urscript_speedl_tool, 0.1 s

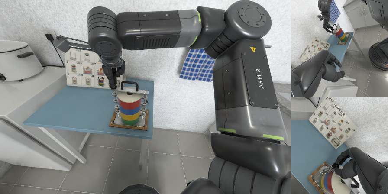R -121 243 350, 0 100 -1, -21 1 98, 14, tips 15 33 124, 24 60 125, 6 63 127, -10 40 66, -21 39 59. L -456 180 17, 1 100 0, -70 1 -72, 5, tips 15 -32 124, 15 -62 126, 6 -43 74, -10 -40 66, -22 -39 59. Base. Head -31 35. Camera 1283, 5 67 74, 100 -8 0

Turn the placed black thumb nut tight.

speedl(in_tool([-0.002, 0.002, 0.007, -0.07, -0.04, -1.89]), a=5) # right
rq_move(222) # right
set_thumb([0.000, 0.000, 0.000]) # right
set_index([0.000, 0.000, 0.000]) # right
set_middle([0.000, 0.000, 0.000]) # right
set_ring([0.000, 0.000, 0.000]) # right
set_little([0.000, 0.000, 0.000]) # right
speedl(in_tool([0.000, 0.000, 0.000, 0.00, 0.00, 0.00]), a=5) # left
rq_move(240) # left
set_thumb([0.000, 0.000, 0.000]) # left
set_index([0.000, 0.000, 0.000]) # left
set_middle([0.000, 0.000, 0.000]) # left
set_ring([0.000, 0.000, 0.000]) # left
set_little([0.000, 0.000, 0.000]) # left
set_base([0.000, 0.000, 0.00])
set_head([0.00, 0.00])
